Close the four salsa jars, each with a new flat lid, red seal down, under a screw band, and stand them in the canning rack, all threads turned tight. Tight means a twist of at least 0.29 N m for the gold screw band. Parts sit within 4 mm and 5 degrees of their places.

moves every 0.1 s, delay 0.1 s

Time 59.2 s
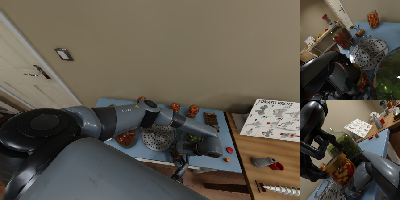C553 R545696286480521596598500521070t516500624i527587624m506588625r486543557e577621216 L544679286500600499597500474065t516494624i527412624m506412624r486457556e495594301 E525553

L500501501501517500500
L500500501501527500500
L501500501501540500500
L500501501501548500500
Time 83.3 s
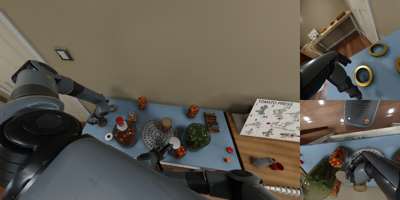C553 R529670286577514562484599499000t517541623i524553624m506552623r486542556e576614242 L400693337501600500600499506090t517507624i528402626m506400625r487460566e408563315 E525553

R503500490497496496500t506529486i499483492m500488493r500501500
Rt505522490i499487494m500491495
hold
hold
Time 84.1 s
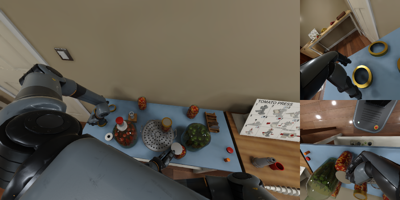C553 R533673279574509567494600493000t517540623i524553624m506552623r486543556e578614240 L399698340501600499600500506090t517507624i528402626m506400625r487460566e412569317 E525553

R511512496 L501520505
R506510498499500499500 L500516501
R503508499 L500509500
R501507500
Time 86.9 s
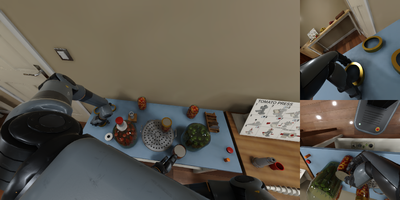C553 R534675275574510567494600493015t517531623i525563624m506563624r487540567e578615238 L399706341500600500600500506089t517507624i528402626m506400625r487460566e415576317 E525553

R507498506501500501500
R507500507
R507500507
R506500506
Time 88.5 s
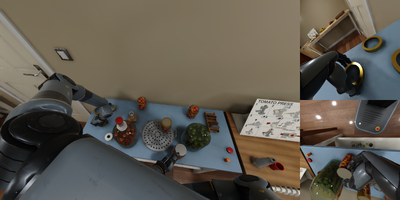C553 R535672275573510567495599491038t517520624i526574624m506577625r487540567e581613238 L399706341500600500600500506072t517497624i528408625m506409624r487460566e415576316 E525553

R501502492486486483500t500482500i502517500m500514500 Lt500502500i500499500m500512500
R505505494484485482500t500482500i502517500m500515500 Lt500495500i500502500m500502499
R507507495484485482500t500484499i501515500m500516500e498503495 Lt501478499i499508501m500506499r500500498
R507508495484484481500t500489499e500510477 Lt502462495i499516500m500512498r500500497
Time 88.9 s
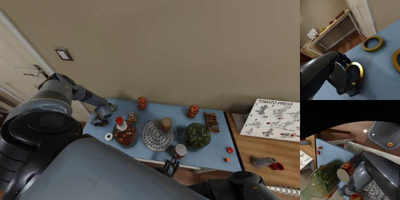C553 R535673272559509580524593472083t517497624i528597625m506596625r487540567e578614241 L400706341500600500600500506068t517496624i528409625m506414624r487460566e415576316 E525553

R508508494485483480500i500505499e501511470 Lt502461493i499518499m500516497r500500497
R508508494487483479500e500508474 L499498500t503462493i498521499m500519497r500500497
R507508496488483479500e499506479 L499488500r500500497
R506509496489483478500e499505483 L501475501500499500500r500500497
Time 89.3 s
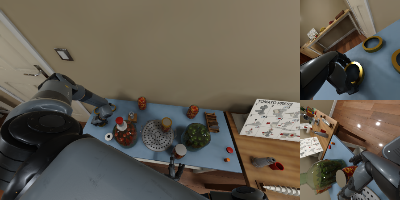C553 R538677270541512590558573464096t517489622i529603625m506605625r487540567e578618231 L400706341500600500600500506064t515492624i528410625m506414624r487460562e415576317 E525553

R506509496490483477500e498505485 L511466506502494502500t505462492r500500497
R505509495491483477500e498504487 L522462511504489505500
R504509495492484477500e496503488 L536464517505486508500r500499498
R503509495493484476500e495503488 L547468521507484510500
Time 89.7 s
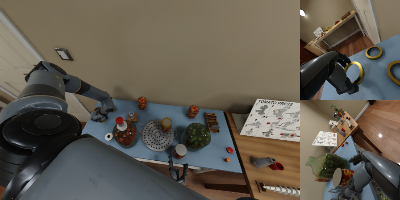C553 R540680269522515596587542474096t517489622i529603625m506605625r487540567e578620224 L406691345495600504598504517063t516492624i528409625m506414625r487460559e412566318 E525553

R503509495494486476500e495504490 L555473522508484510500
R503509496495488479500e496503492 L557476520509484510500m500519496r500499499
R502507496496490484500e498502491 L560478517510484510500
R502504496496493489500e500501491 L562480512511484509500
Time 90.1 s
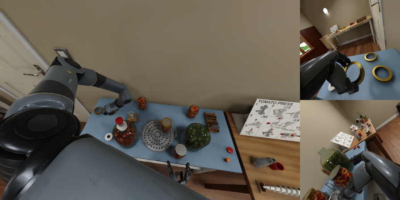C553 R540685266507519598600505492096t517489622i529603625m506605625r487540567e575621218 L432678355476596515588515544063t516492624i528409625m506414625r487458557e429566326 E525553

R502502497498497494500e501500494 L562483507511483507500
L562485503511483505500
R500500501500500500500 L563487498511482503500
L561488492511482502500
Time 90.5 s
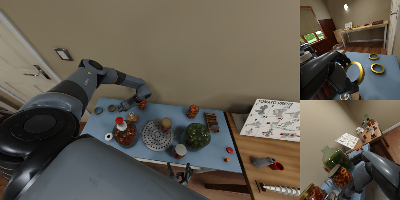C553 R540685266505521598600500495096t517489622i529603625m506605625r487540567e575621217 L455671357465591521575514565063t516492624i528409625m506414625r487458557e442570329 E525553

L561489485511482500500
L558490480510482497500
L556491474509482495500
L553492469508482494500
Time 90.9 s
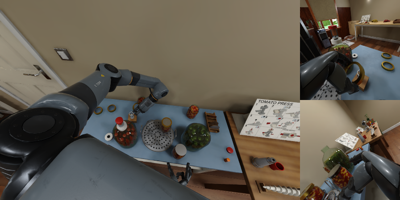C553 R540685266505521598600500495096t517489622i529603625m506605625r487540567e575621217 L482666350459588525553501585063t516492624i528409625m506414625r487458557e457574329 E525553

L549493466506483492500
L547493462505483491500t506463492r500499499
L544494459503483490500
L543494456502483488500
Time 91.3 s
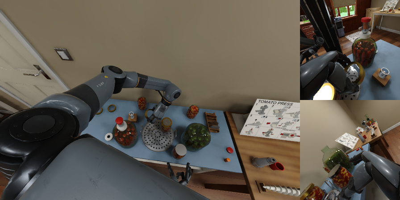C553 R541685266505521598600500495096t517489622i529603625m506605625r487540567e575621217 L504663334462590522528488595063t518492624i528409625m506415624r486457557e462576328 E525553

L541494454501482487500
L538494454500483487500
L537495453498483486500t502462492m500518496
L537496451497482485500
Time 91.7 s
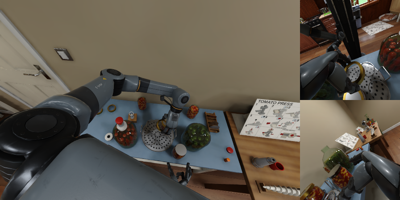C553 R541685266505521598600500495096t517489622i529603625m506605625r487540567e575621217 L523660314474595515499484599063t519492624i528409625m506415624r486457556e461578327 E525553

L535499451496482485500
L534503451495481485500
L531513457495481486500
L525523465495483488500
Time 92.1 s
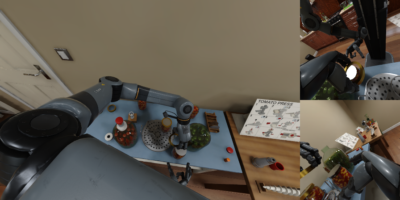C553 R541685266505521598600500495096t517489622i529603625m506605625r487540567e575621217 L541662291493600503465494594063t518492624i528410625m506415624r486457556e457588322 E525553

L514526479496488492500
L505524492498493496500
L501515499
L500505499
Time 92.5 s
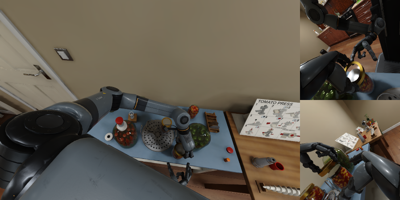C553 R541685266505521598600500495096t517489622i529603625m506605625r487540567e575621217 L545671285500600499453501588063t518492624i528409625m506415624r486457556e456594318 E525553

hold
hold
R505505509e500500499
R510510518e499500497
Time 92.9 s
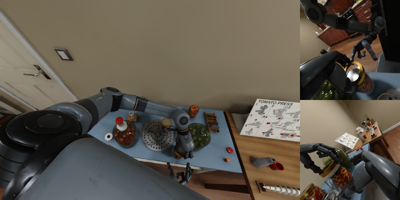C553 R541686266505521598600500495096t517489622i529603625m506605625r487540567e575621217 L545671285500600499453501589063t518492624i528409625m506415624r486457556e456595318 E525553

R513513524e498501496
R512513525e496502500
R509512525
R505511524 L500500500
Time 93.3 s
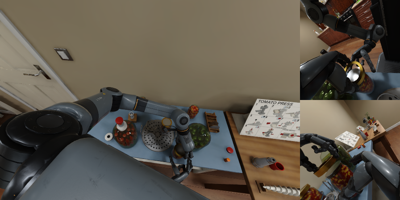C553 R546691277506521598600500494096t517489622i529603625m506605625r487540567e574622216 L545671285500600499453501589063t518492624i528409625m506415624r486457556e456595318 E525553

R502510521
R501508518
R501504510
hold
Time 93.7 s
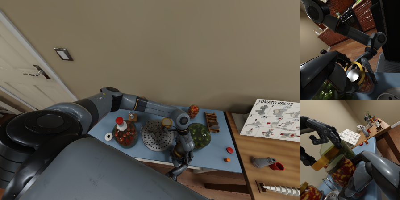C553 R547695285505521598600500495096t517489622i529603625m506605625r487540566e570623220 L545671285500600499454501589063t518492624i528409625m506415624r486457556e456595318 E525553

R500500501
hold
Rt500507501i500499500m500498500
Rt500513501i499493500m500492500
Rt500515501i499490500m500488500
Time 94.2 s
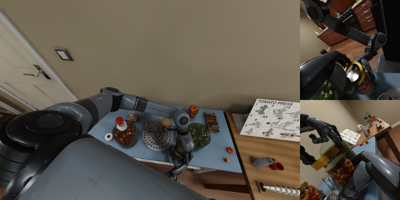C553 R547695286505521598600500495087t517496624i528599626m506602625r487540566e570622221 L545671285500600499454501589063t518492624i528409625m506415624r486457556e456595318 E525553

Rt500512500i499492499m500488500
Rt500498500i499492499m500488500
Ri500501500m500488500
Rt501511500i500499500m500498499
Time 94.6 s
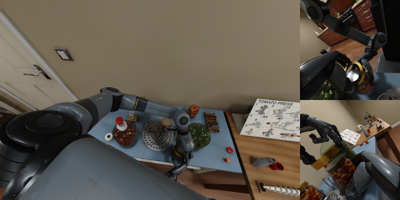C553 R547695286506521598600500494074t517499623i528590625m506590625r487540566e570623221 L545671285500600499454501589063t518492624i528409625m506415624r486457556e456595318 E525553

Rt501530499i499492501m500495499r500500498 Lt502463492
Rt502540496i499484500m500486498r500500497
Rt502541494i499482499m500480497r500500497
Rt503539494i499481499r500500497
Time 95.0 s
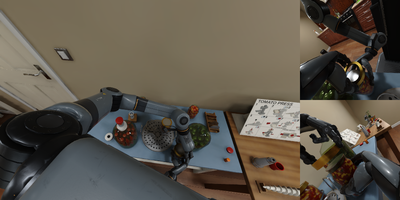C553 R547695286505521598600500495070t516504624i528591625m506591624r487540564e570623221 L545671285500600499454501589063t516492623i528410625m506415624r486457556e457595318 E525553

Rr500500497
Rr500500497
Rr500500497
hold
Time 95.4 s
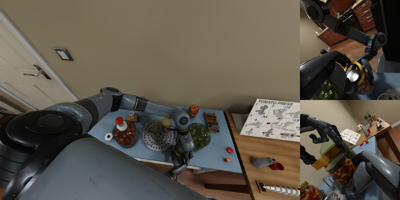C553 R547695286505521598600500495070t516503624i528590625m506590624r487541560e570623221 L545671285500600499454501589063t516492623i528410625m506415624r486457556e456595318 E525553

Rr500501498 L501501501
L504504505
L508508508
Rr500501499 L507509507t505462493
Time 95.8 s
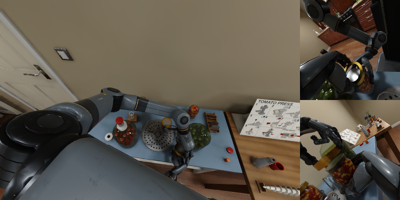C553 R547695286505521598600500495070t516503624i528590625m506590624r487541558e570623221 L546672286500600499454501589063t516492623i528410625m506415624r486457556e457595317 E525553

L505509504
L503509502
L501508501
hold
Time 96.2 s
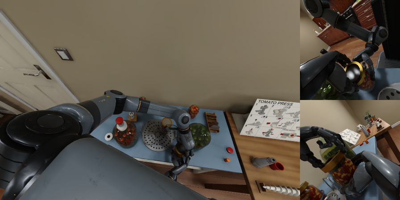C553 R547695286505521598600500495070t516503624i528590625m506590624r487542557e570623221 L548677288500600499454501589063t517492624i528410625m506415624r486457556e460597316 E525553

L500501500
hold
hold
R499500499 L497500499500499500500
R497500498 L495500497
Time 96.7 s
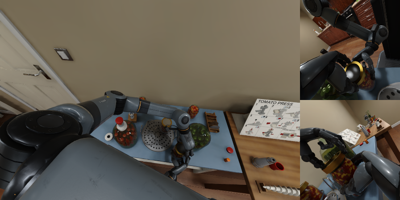C553 R547695286505521598600500495070t516503623i527590625m506590624r487542557e570623221 L548677288501600499453501588063t517492624i528410625m506415624r486457556e460597315 E525553

R495500497 L493500496
R493500496 L492500496
R493501496 L493500496
R495501496 L494500497
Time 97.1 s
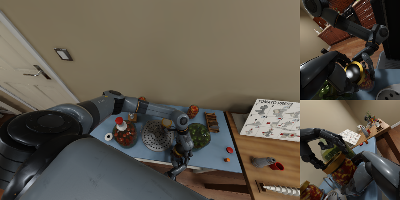C553 R545695285506521598600499494070t515503623i528590625m506590624r487542557e568623220 L546677287501600500452501588063t516492624i528410625m506415624r486457556e457597316 E525553

hold
Rt505539494r500501499
R499501499
hold
L498500499500502500500
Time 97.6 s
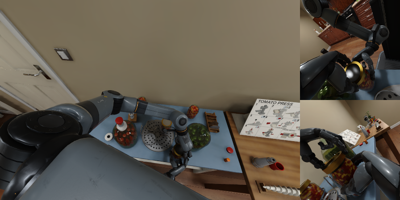C553 R544695284506521598600499494070t516503623i528590625m506590625r486543556e567623220 L545677287501600499452501588063t516492624i528410625m506415624r486457556e457597316 E525553

L498501498500509500500
L499501498500517500500
L499501498500522501500
L499502498501526501500
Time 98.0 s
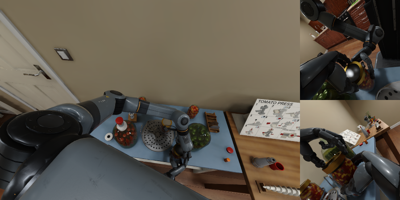C553 R544695284506521598600499494070t516503623i528590625m506590625r486543556e568623220 L546677286501600499464501593063t516492624i528410625m506415624r486457556e461597315 E525553

L499502498501528501500
L498501498500528501500
L497501498500527500500
L498501498501527500500
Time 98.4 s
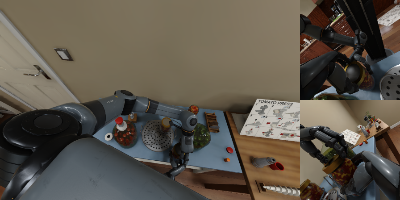C553 R544695284506521598600499494070t516503624i528590625m506590625r486543556e567623220 L546678285501600499504501600063t516492624i528410625m506415624r486457556e472595314 E525553

L498501498501528501500
L498501498501528501500t506462492m500517497
L498501499501527501500
L497501499500527501500
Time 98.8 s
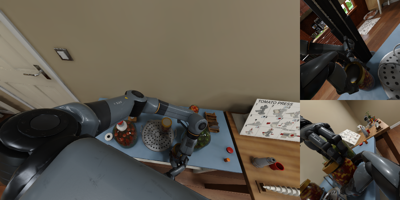C553 R544695284506521598600499494070t516503624i528590625m506590625r486543556e567623220 L546678284501600499544500590063t517492624i528410625m506415624r486457556e483593311 E525553

L497501499500527500500
L497501499501527500500
L497501499501527500500
L497500500501527501500
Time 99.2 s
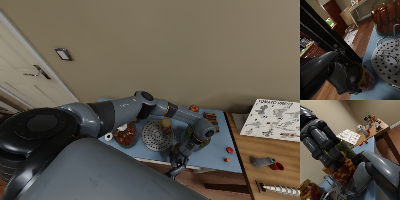C553 R544695284506521598600499494070t516503624i528590625m506590625r486543556e567623220 L545678283501600499576500565063t518492624i528410625m506416624r486457556e492590307 E525553

L497500500501527501500
L497501500501527500500
L496500500501528500500
L497500501501528500500
